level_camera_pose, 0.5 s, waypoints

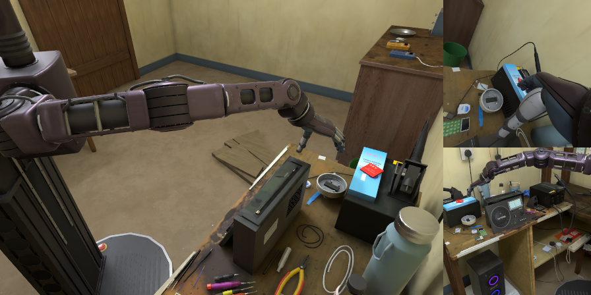R 241 457 594, 10 100 0, 99 -10 2, 81, tips 12 -11 103, 18 89 104, 4 89 105, -11 90 102, -24 88 85. Camera 1422, -2 60 80, 100 4 0
R560614398510600500599490502081t500500500i500500500m500500500r500500500l500500500

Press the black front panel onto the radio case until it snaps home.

R558625401510600500600490503081t500500501m500499499
